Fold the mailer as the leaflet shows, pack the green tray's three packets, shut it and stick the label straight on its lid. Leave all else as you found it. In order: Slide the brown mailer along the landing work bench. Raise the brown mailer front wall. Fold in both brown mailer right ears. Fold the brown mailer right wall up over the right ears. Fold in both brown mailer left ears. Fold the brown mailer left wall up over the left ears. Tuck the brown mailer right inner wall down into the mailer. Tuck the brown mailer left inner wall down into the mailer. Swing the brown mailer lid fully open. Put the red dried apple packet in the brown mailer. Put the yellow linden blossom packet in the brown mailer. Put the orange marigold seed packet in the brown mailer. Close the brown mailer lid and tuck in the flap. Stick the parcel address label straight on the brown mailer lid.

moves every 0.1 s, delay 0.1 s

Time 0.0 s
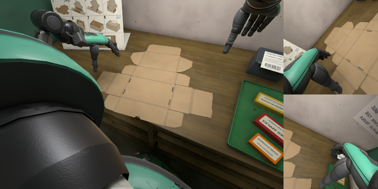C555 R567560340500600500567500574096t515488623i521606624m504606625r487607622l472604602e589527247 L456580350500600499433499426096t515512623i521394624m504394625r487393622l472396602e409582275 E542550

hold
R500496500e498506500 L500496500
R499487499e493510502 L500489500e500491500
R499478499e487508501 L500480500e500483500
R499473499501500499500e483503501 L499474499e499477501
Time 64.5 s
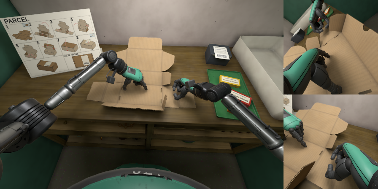C555 R538624342452588503499496600006t516532606i518561605m506544571r491540563l479539557e603581241 L491629353501600501400501500069t516512622i515399625m506456575r490460566l479461560e423576286 E503550

R511501501509473493500
R510501500509472493500m500500502l500500501
R510501500509472493500
R511501500509472493500
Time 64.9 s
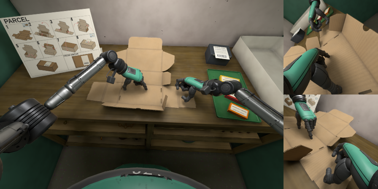C555 R546624341462593498457485589024t517520607i517574607m506544573r491540565l479539559e609573245 L491629353501600501400501500069t516512622i515399625m506456575r490460566l479461560e423576286 E503550

R510501500509472493500
R510501500510472493500
R510502500510472493500
R511502499509472492500
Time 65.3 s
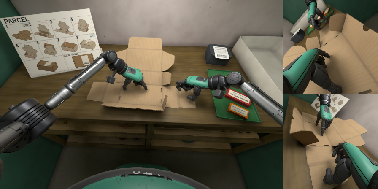C555 R551625340473596498425480563024t517519607i517574607m506544574r491540566l479539559e608573250 L491629353501600501400501500069t516512622i515399625m506456575r490460566l479461560e423576286 E503550

R511502499509472492500
R513506499509474493500
R518517499506483496500
R520526500502492498500
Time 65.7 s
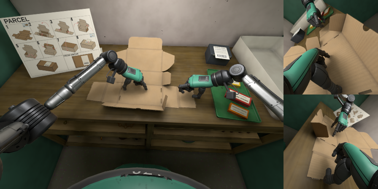C555 R557626339483599502405483527024t517519607i517574607m506544574r491540566l479539559e606572255 L491629353501600501400501500069t516512622i515399625m506456575r490460566l479461560e423576286 E503550

R514524500500497499500
R505516501
R500510501
Rt499498501
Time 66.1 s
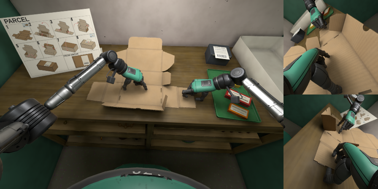C555 R562632339484599503403484519023t517521606i517574607m506544574r491540566l479539559e604573257 L491629353501600501400501500069t516511622i515399625m506456575r490460566l479461560e423577286 E503550

Rt499498501 Li500510502
Rt498498501
Rt498497502
hold
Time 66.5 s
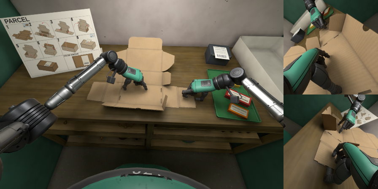C555 R562633339486599504403485519023t517521606i517574607m506544574r491540566l479539559e604573257 L491629353501600501400501500069t515511622i515399625m506456575r490460566l479461560e424577286 E503550

hold
Rt498496502 Li501510502
hold
hold
Rt497496502
hold
hold
hold
Rt497496502
hold
Rt497495502
hold
hold
Rt497495501
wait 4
Rt498495501
hold
Rt499495501
hold
Rt500495500
hold
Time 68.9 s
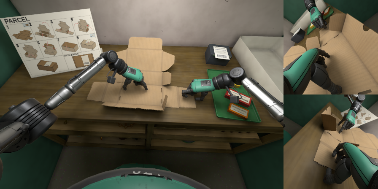C555 R562632339486599504403485520024t517519607i517574607m506544574r491540566l479539559e605573257 L492629353501600501400501500069t515511622i515398625m506456575r490460566l479461560e424577286 E503550

Rt501494500
hold
Rt502494500
hold
hold
Rt502495500
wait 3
Rt502495499
hold
hold
Rt501495499
Li499511503
hold
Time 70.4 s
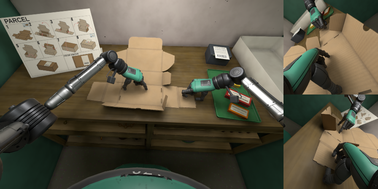C555 R562632340486599504403485519025t519519606i517574607m506544574r491540566l479539559e604573257 L492629353501600501400501500069t516511622i516398625m506456575r490460566l479461560e424577286 E503550

Li499510502
hold
Rt502495500
Li500509502
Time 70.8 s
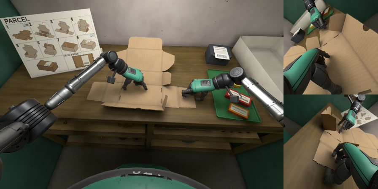C555 R562632340486599504403485519025t519519606i517574607m506544574r491540566l479539559e604573257 L492629353501600501400501500069t516511622i515399625m506456575r490460566l479461560e424577286 E503550

hold
Li500510502
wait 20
Rt502495501
hold
hold
hold
hold
Rt501494500
hold
hold
hold
hold
Rt501493500
hold
hold
Rt501493500
hold
hold
Rt501493500
hold
hold
R503498501t501492500
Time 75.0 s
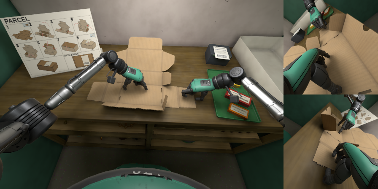C555 R562632340486599504403485519026t518518607i517574607m506544574r491540566l479539559e604573257 L492629353501600501400501500069t516511622i515398625m506456575r490460566l479461560e424577286 E503550

R502485504501501501500
R494475513510502499500t501496499
R485472519519504496500t499505499
R480476522525505494500t498507498
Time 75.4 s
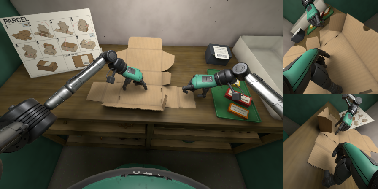C555 R561627341487599509403485520032t519512608i517574607m506544574r491540566l479539559e606572256 L491629353501600501400501500069t516512622i516399625m506456575r490460566l479461560e423576285 E503550

R478480524526505494500 Li499510502
R471484524525504495500t498503499
R462487522522504496500t499501500
R454494517514503497500
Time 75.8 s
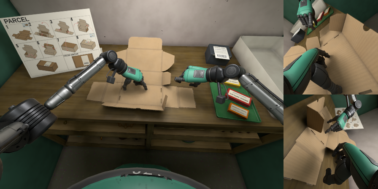C555 R553618352496590543403486521025t517519606i517574607m506544574r491540566l479539559e607573252 L491629353501600501400501500069t516512622i516399625m506456575r490460566l479461560e423576286 E503550

R452502512506501499500
R467514513
R484524515
R489521513
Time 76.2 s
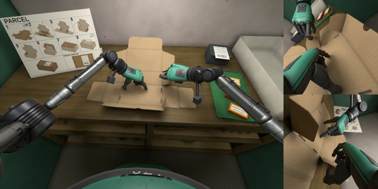C555 R535619359500584554403486521025t517519606i517574607m506544574r491540566l479539559e599578257 L491629353501600501400501500069t516511622i516399625m506456575r490460566l479461560e423576286 E503550

R482511508500501501500
R477501504500506502500
R476494503500512504500 Li499510502
R476492503499517506500
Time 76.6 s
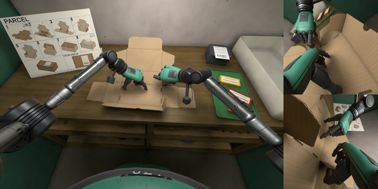C555 R528622362501584554405484526025t517519606i517574607m506544574r491540566l479539559e593582260 L491629353501600501400501500069t516512622i516399625m506456575r490460566l479461560e423576286 E503550

R476494505499520507500
R476498508498522508500
R477502510498522508500
R482506510498518507500
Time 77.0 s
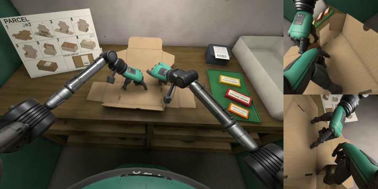C555 R518620364507586551418476552025t517519606i517574607m506544574r491540566l479539559e582589258 L491629353501600501400501500069t516512622i515399625m506456575r490460566l479461560e423576286 E503550

R487508508499514505500t500501500
R493506505 Li499510502
hold
R500501502500501500500
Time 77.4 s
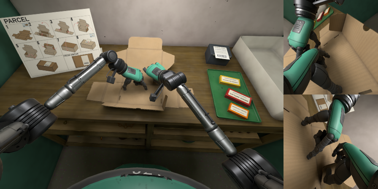C555 R514622366510587549429472565024t516519606i517574607m506544574r491540566l479539559e569594256 L491629353501600501400501500069t516511622i515399625m506456575r490460566l479461560e423576286 E503550

hold
hold
R500502501
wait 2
R501502502
hold
